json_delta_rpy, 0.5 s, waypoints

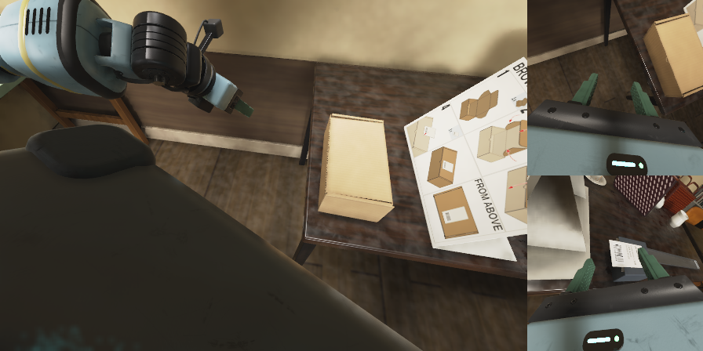R 631 -398 132, 88 3 -47, 35 -71 61, 77. L 482 325 232, 60 -7 -80, -13 -99 -1, 60. Base. Head 35 57. Camera 182 40 564, 45 31 -84, 58 -82 0

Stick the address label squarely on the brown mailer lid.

{"right": {"position": {"x": 51.9, "y": -2.3, "z": -41.6}, "rotation": {"roll": -0.1, "pitch": 0.0, "yaw": 0.0}, "grip": 0.31}, "left": {"position": {"x": 0.3, "y": 0.0, "z": -0.1}}, "base": {"forward": 0.0, "left": -0.1, "turn_left": 0.0}}
